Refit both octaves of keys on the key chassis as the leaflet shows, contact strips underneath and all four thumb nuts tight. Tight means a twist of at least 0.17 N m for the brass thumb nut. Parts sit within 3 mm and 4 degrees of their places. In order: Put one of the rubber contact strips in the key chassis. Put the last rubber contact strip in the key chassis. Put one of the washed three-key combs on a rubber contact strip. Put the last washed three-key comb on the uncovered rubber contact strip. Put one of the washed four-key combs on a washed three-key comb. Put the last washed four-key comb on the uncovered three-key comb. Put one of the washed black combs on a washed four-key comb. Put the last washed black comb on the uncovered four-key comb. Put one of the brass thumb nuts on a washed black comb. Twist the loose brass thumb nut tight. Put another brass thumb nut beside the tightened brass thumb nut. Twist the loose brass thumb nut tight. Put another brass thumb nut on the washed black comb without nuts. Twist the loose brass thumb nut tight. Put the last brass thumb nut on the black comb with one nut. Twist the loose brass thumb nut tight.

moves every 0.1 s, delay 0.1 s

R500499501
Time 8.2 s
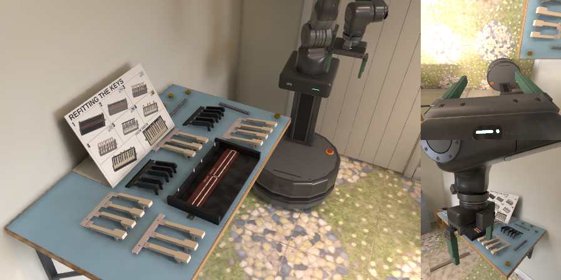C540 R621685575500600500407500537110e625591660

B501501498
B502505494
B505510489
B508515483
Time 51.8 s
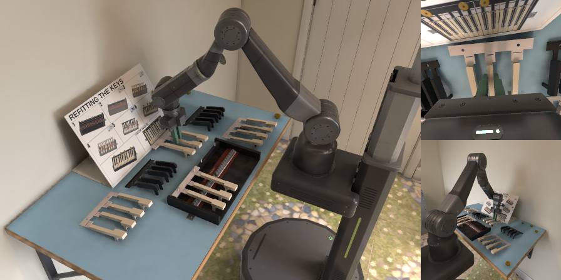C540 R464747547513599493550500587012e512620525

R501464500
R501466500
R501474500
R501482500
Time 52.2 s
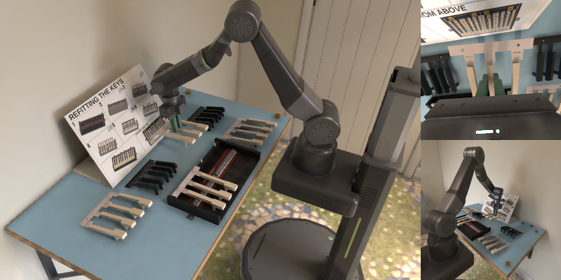C540 R464733547513599493550500587012e519614524

R501491500
hold
hold
hold
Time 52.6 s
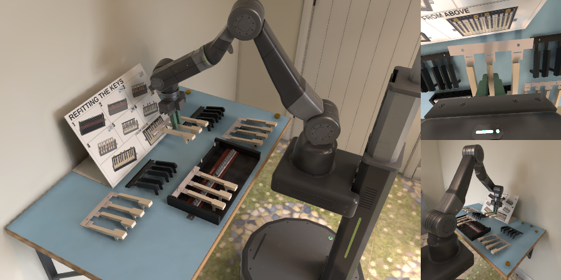C540 R464730547513599493550500587012e522612523

R501499500
R504499498
R511499494500500501500
R522499486501499502500
R535499477502499503500
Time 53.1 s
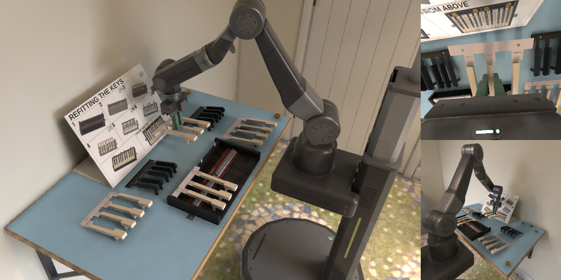C540 R467730545512599493550500587012e523611523

R545499471502499504500
R550499468502498504500
R551499468502498504500
R550499468502498504500
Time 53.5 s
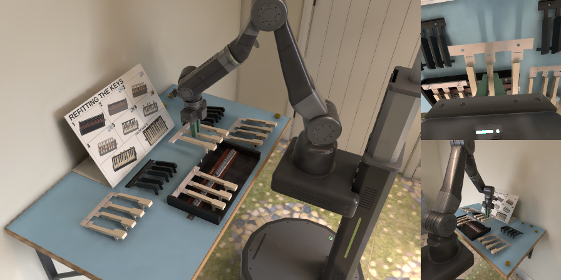C540 R485730533506600496548500588012e536601516

R548502469502498504500
R544506471502499504500
R534511479501499502500
R520514488500499501500
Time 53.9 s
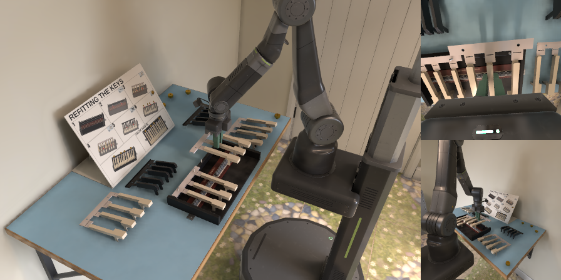C540 R505731520500600500546500589012e551594508

R509512495
hold
hold
hold
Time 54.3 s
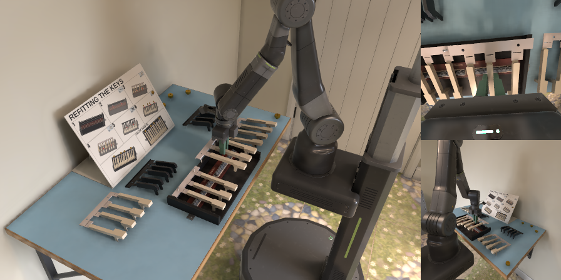C540 R508735518500600500545500589012e550595506

R500500500
hold
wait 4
R501506500
R501513500
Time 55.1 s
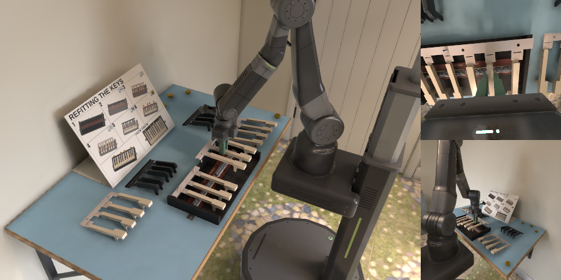C540 R508736518500600500545500589012e550595506

R501515500
R501513500
R501511500
R501509500
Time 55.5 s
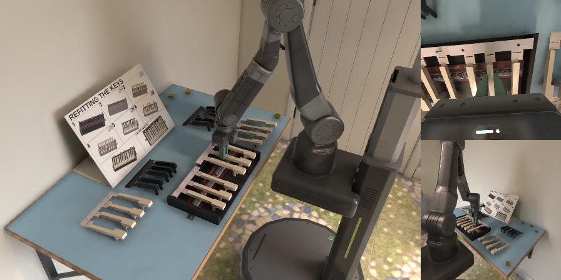C540 R508742518500600500545500589012e543598506

R501508500
R501508500
hold
hold
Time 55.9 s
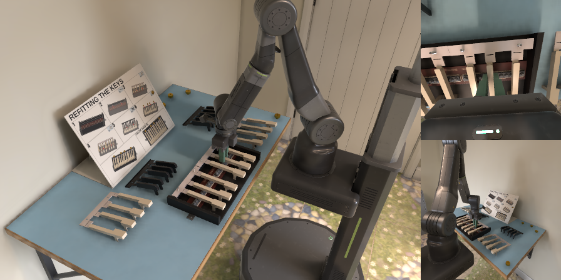C540 R508745518500600500545500589012e539600505

hold
R501500500500500501515
R501500500500500501510
hold
hold
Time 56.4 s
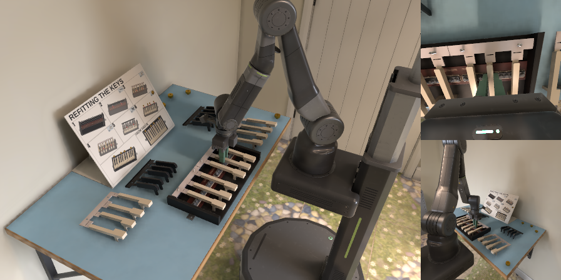C540 R508745518499600500545500589012e538600505

hold
R500499501
hold
hold
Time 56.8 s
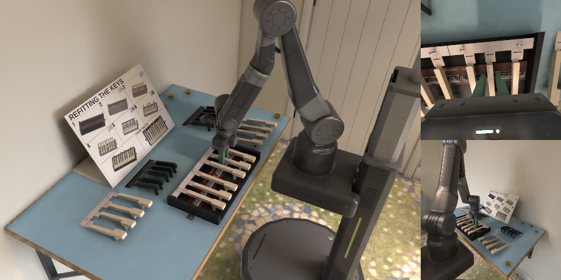C540 R508746518499600500545500589022e538600505

R501500500
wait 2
R501493500
R501485501
R501475503
R504469507500501499540
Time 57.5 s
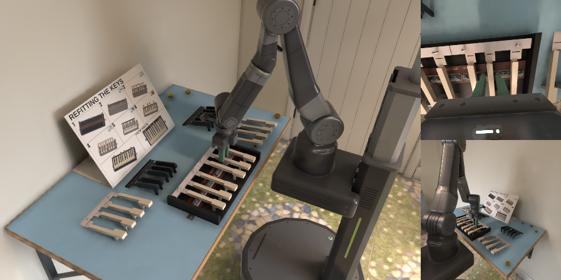C540 R508743518499600500545500589022e542598505

R510472522499501497540
R517480537498501496540
R521489549497501495540
R524496555497501494540
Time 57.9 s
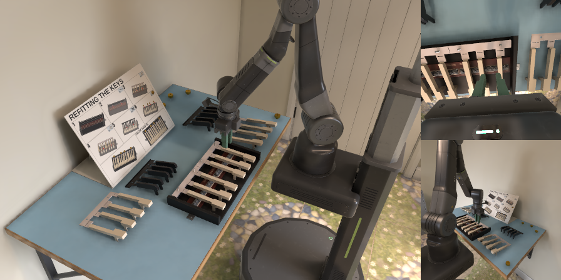C540 R512732527502600498546500589032e554593511

R525499557498501494500
R525500557498502494500
R526502557498502494500
R525506556498501494500
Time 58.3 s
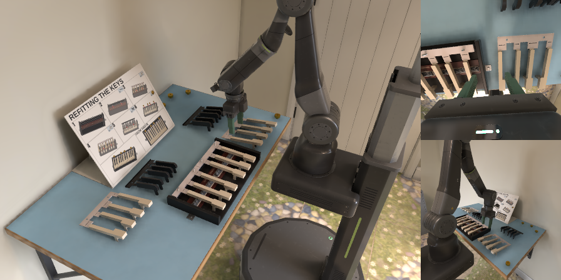C540 R522730550510599493548501588072e555594523

R521513547499501495500
R516521535499501496500
R509523520
R504520508
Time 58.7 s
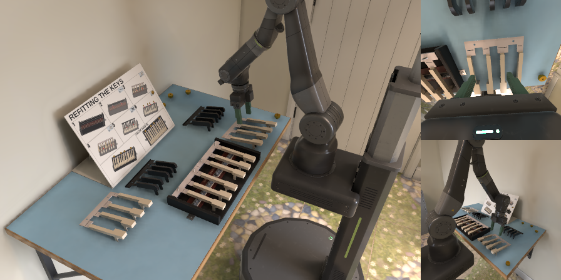C540 R531735570516598490550501587072e549598538

R501512502
hold
hold
hold
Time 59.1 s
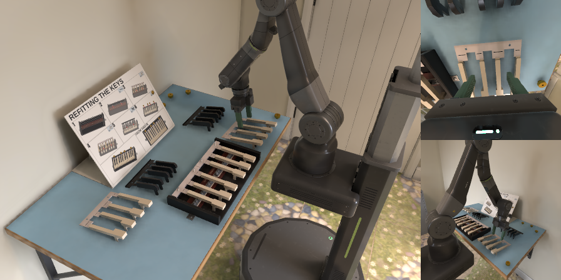C540 R532741572517598490550500587072e545602542

hold
R501500499
hold
R502505498
R503511498
R504516497500499500500
R504517497
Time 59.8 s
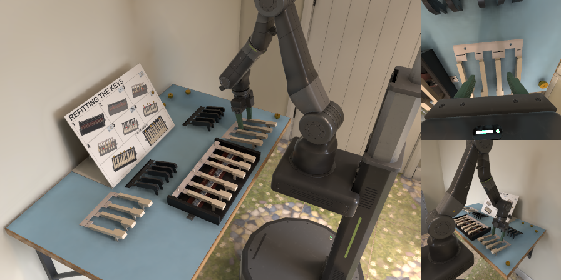C540 R532743572517598490550500587072e543603543

R503516498
R503513498
R503507498
R501502499
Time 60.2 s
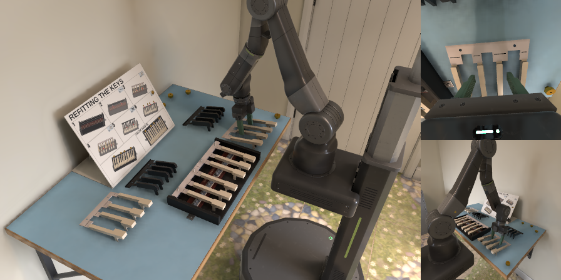C540 R534750571518598490549500587072e538607547

hold
R500499500500500500460
R501499500500500500460
R501500499500500500460
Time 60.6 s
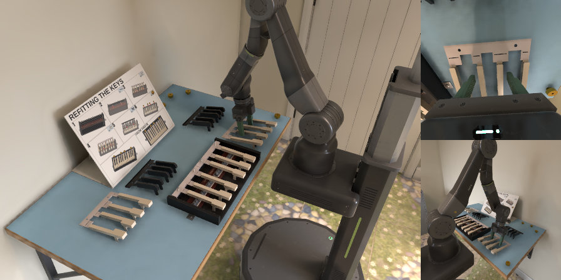C540 R534751571517598490549500587072e538607547

R501500499
R500499499500500500460
R501499500501500500490
R501499500501500500490
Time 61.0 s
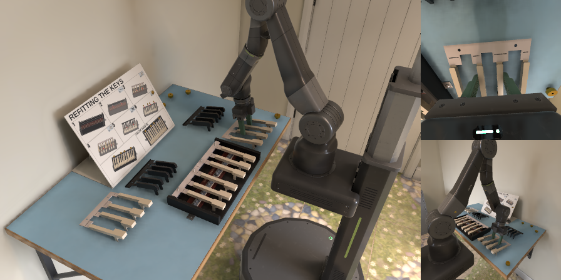C540 R534751571518598490549500587053e538607547

R501500499500500500490
R500500499
hold
hold
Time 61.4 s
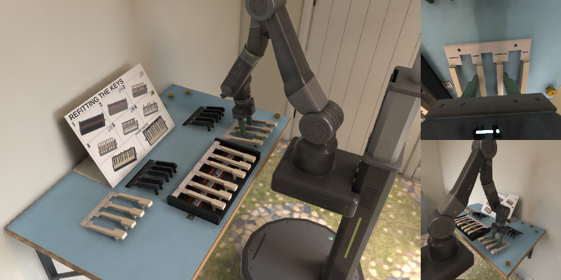C540 R534751571518598490549500587053e538607547

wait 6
R500494499
R501487499
R501476499
R501467499
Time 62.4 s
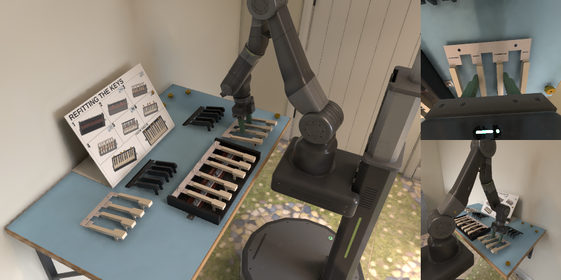C540 R534749571518598490549500587053e540605545

R500463499
R501465499
R501473499
R500482500
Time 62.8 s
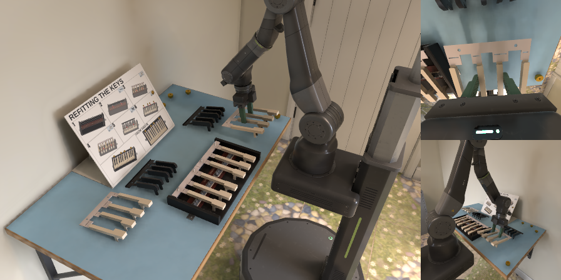C540 R534734570517598491549500587053e551597537

R500491500
hold
hold
R496500492
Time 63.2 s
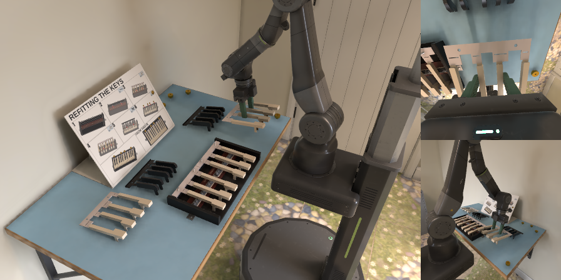C540 R534729571517598490549500587053e555595535

R491499481501500501500
R484499466502499503500
R479499453502498505500
R476500445502498506500
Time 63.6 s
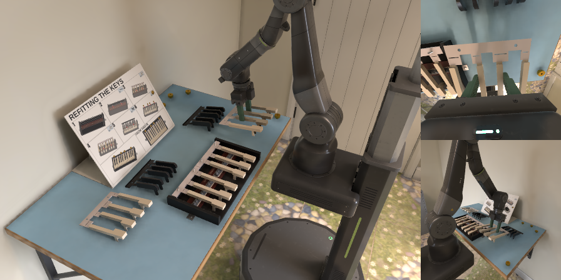C540 R530729563516598492549499587053e555594530

R474500442503498506500
R473500442503498506500
R473500443502498506500
R475504447501499506500
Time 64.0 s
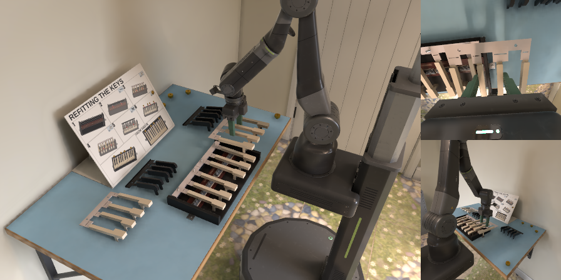C540 R519730539508600498546498589053e556592517

R478509453501499505500
R485513468501499503500
R492514483500499502500
R497510494
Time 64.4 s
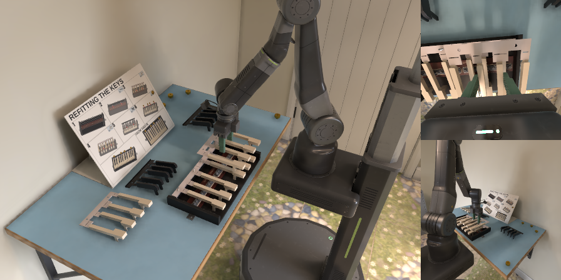C540 R510733520502600501545498589053e552594508

hold
hold
hold
hold
hold
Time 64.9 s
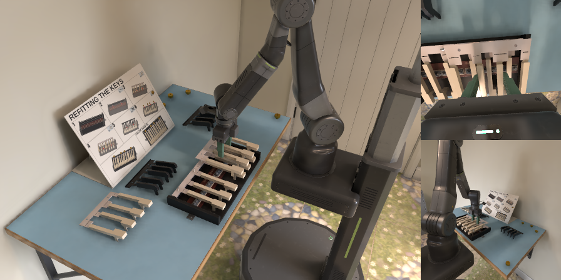C540 R509736518501600500544499590053e549595507

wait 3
R501506502500500501500
R501513503
R501515502
R501513500
R501511500
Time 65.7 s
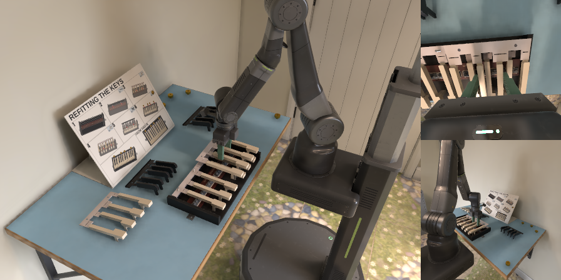C540 R509740519500600500544500590053e545597506

R501509500
R501508500
R501508500
hold
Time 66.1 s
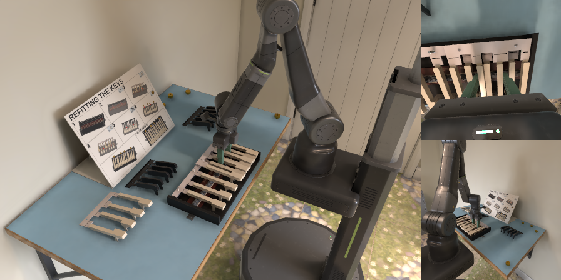C540 R509744519500600500545500589053e540599506

hold
hold
R501500500500500500514
R501500500500500500505
hold
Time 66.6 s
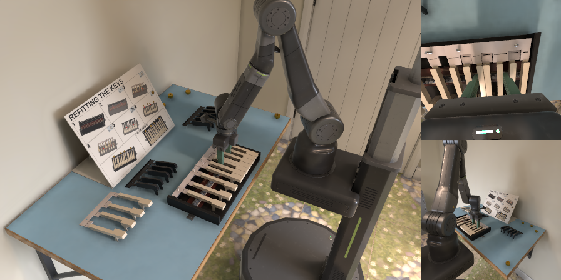C540 R509746519500600500545500589053e538600506

hold
hold
hold
hold
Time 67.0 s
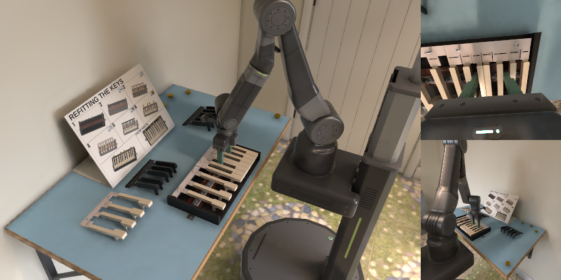C540 R509746519500600500545500589058e538600506

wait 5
R500499501
hold
hold
hold
R501494500
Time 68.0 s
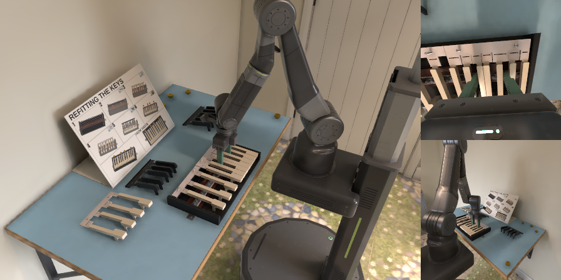C540 R509745519500600500545500589058e538600506

R501486500
R499475499
R494468496500500500514
R480472487499500499500
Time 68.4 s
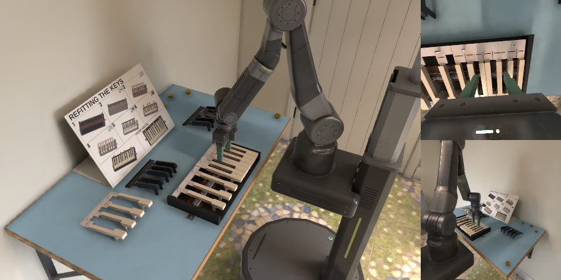C540 R508738519500600500545500589058e545597506

R466481478499500498500
R455490470499500497500
R450496467499500497500
R449499466498500497500
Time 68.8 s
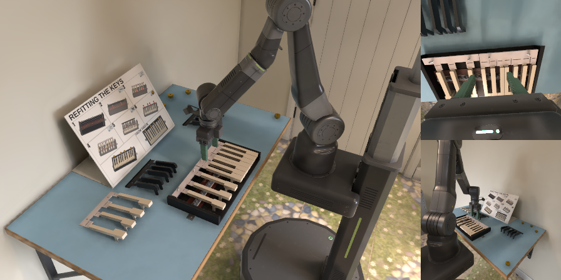C540 R493731509503600499545499589072e547596504

R449500466498500498500
R449500467498500498500
R449500467498499498500
R449499467498500498500
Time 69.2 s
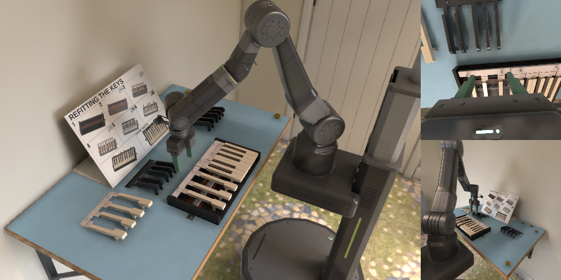C540 R471731494508600497544499590072e533604497

R450499466498500498500
R450499466498500497500
R450500466498500497500
R449500467498500498500
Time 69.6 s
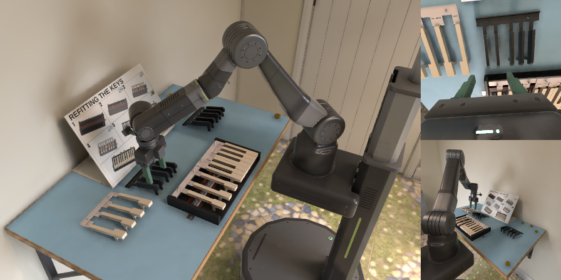C540 R449731479512599495544499590072e519616490

R450499467498499498500
R450500467498499498500
R451504467498500498500
R459513473
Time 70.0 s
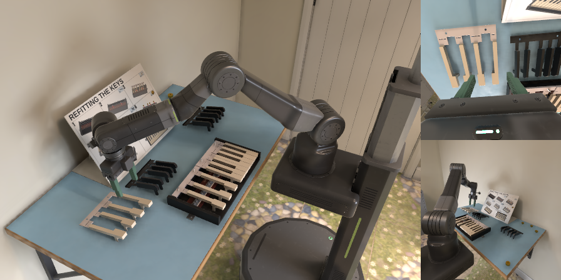C540 R427731465517598493543499590072e504635482

R469520480498500499500
R483521489
R493519496
R499510499
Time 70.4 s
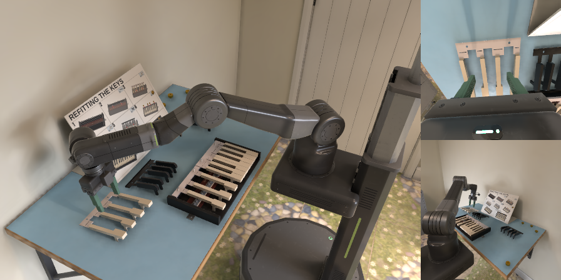C540 R415740458519598491543500590072e494657477

hold
hold
hold
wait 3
R502498501
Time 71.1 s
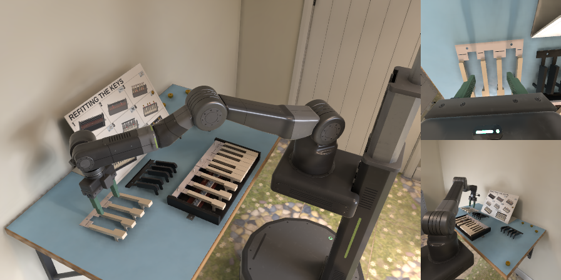C540 R415741457518598491543500590072e493659477

hold
hold
hold
R503504501
R504510501
